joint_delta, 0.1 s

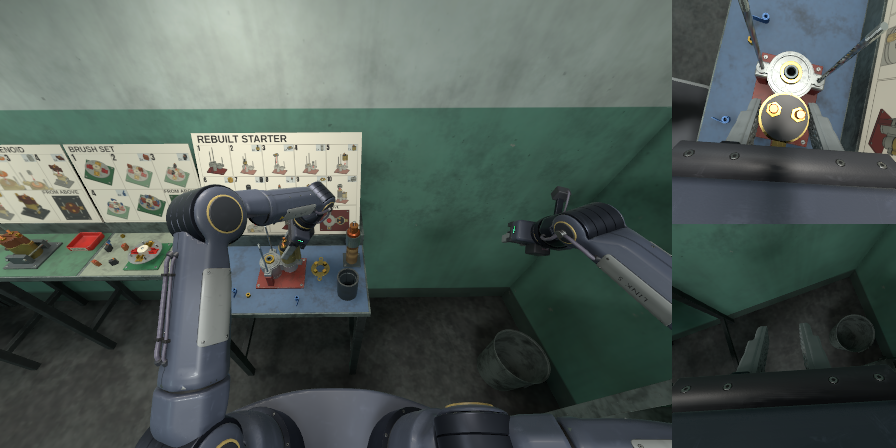R joints 93 42 97 101 101 -59 31, 484 -475 257, 56 -15 -82, -25 -97 0, 33. L joints -13 57 9 71 128 -85 140, 549 160 142, -8 51 -85, 99 15 0, 49. Torso joints 535. Base. Head 0 45. Camera 55 -2 749, 71 0 -71, 0 -100 0

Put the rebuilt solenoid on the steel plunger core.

L503509498502497510506490 B500500500
